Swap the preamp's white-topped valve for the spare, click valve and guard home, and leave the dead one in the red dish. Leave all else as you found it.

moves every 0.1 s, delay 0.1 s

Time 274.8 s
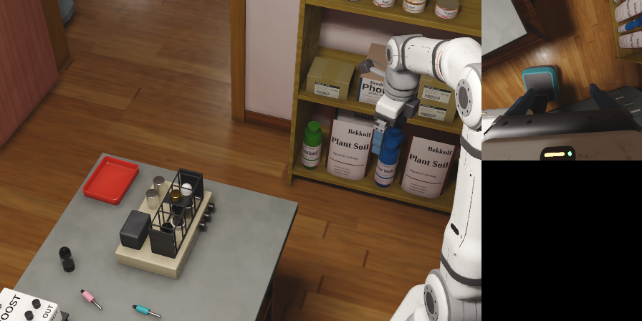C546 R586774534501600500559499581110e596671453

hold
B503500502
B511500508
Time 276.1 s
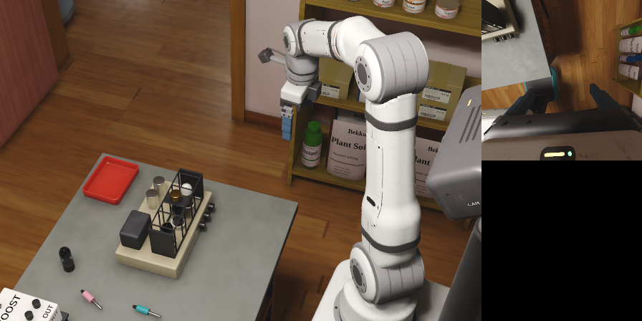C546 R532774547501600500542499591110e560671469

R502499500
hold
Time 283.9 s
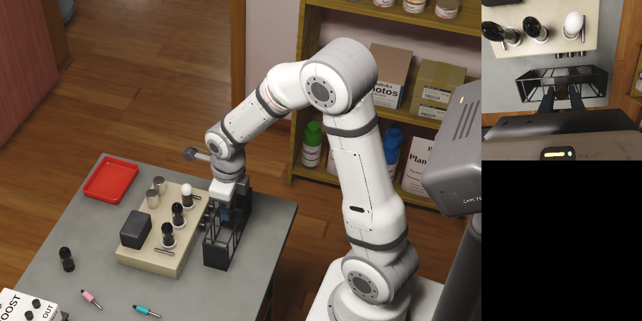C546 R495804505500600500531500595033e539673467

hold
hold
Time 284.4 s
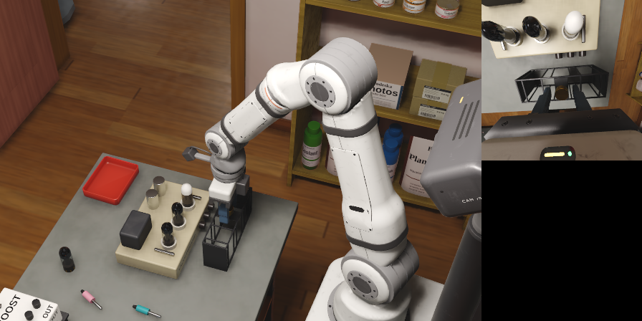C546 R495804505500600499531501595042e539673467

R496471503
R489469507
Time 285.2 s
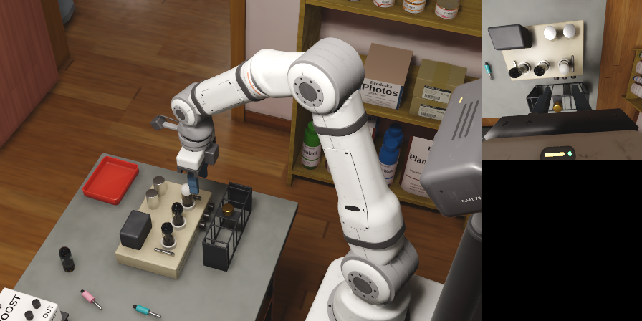C546 R477791517500600499531501595042e533676470

R490502506
hold
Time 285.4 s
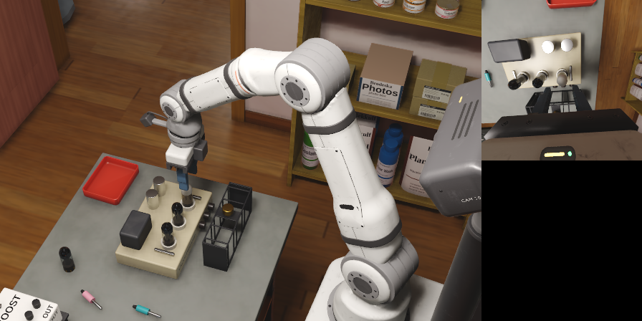C546 R472792520500600499531501595042e530678473

hold
hold
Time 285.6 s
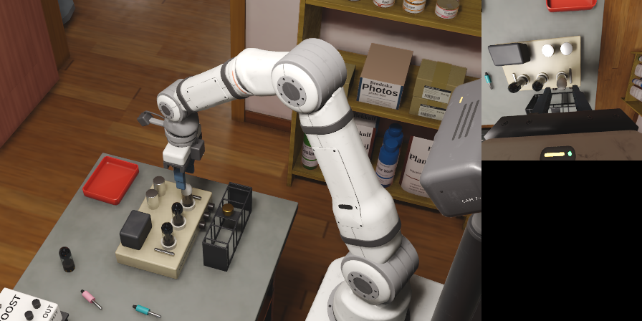C546 R471793521500600499531501595042e529679474

hold
R500507500501500500494
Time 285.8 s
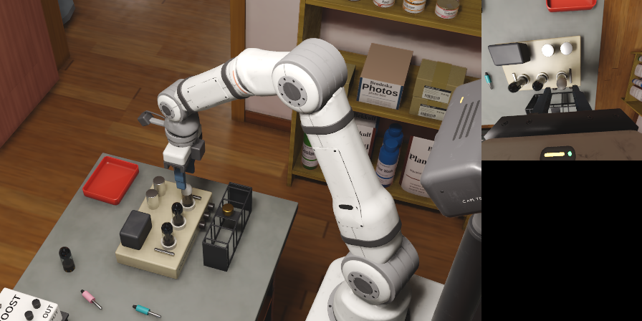C546 R471793521500600499531501595042e529679474

R501514500
R501519499
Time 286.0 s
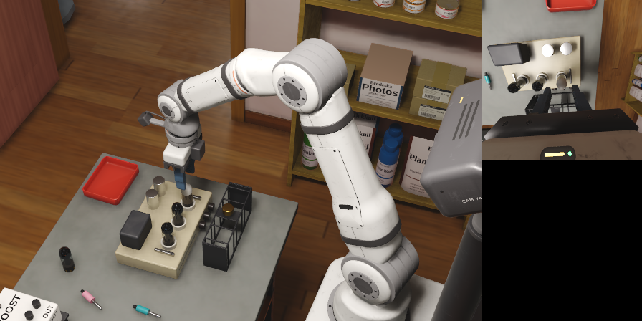C546 R471794521500600500531500595042e529679474

R501521500
R500521500
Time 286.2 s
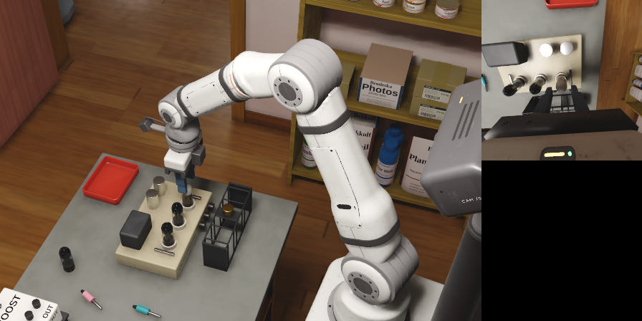C546 R472798521500600500531500595036e527680475

R500520500
R500515500
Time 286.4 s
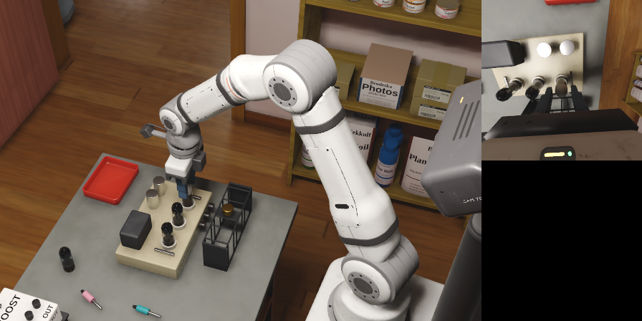C546 R472802521500600500531500595036e525682477

R500510500
hold
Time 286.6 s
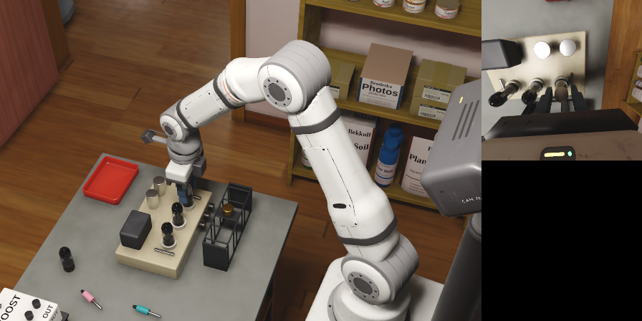C546 R472806521500600500531500595036e523683478

hold
hold
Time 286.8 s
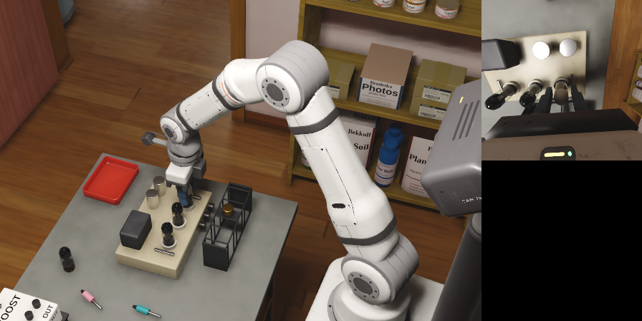C546 R472807521500600500531500595036e523683479

R500500500500500500464
hold
hold
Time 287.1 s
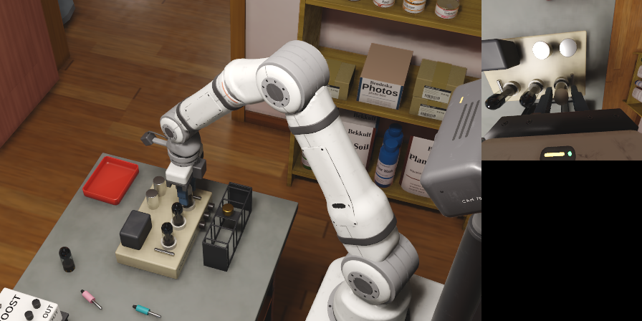C546 R472807521500600500531500595036e523683479

hold
hold
